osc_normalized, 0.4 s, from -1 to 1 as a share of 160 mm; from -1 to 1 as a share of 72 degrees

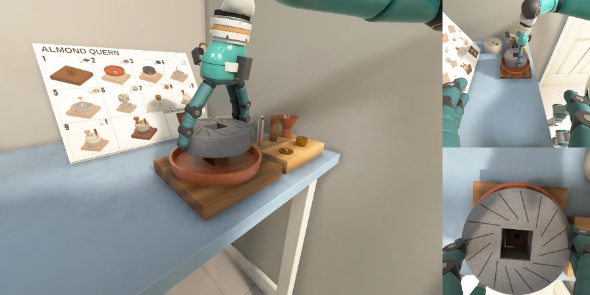R 485 -217 901, 19 5 -98, 27 -96 0, 126, tips 0 -75 145, 12 74 146, -12 73 146. L 455 142 1131, 7 -83 -56, -100 -8 0, 126, tips 0 75 145, 12 -74 147, -12 -74 147. Base. Head -31 22. Camera 183 -48 1004, 80 -48 -37, -51 -86 0

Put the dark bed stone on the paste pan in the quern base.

[0.002, -0.002, -0.098, 0.000, 0.000, 0.000, -0.84, 0.000, 0.000, 0.000, 0.000, 0.000, 0.000, 0.000, 0.000, 0.000, 0.000, 0.000, 0.000, 0.000, 0.000, 0.000, -1.00, 0.000, 0.000, 0.000, 0.000, 0.000, 0.000, 0.000, 0.000, 0.000, 0.000, 0.000, 0.000, 0.000, 0.000]
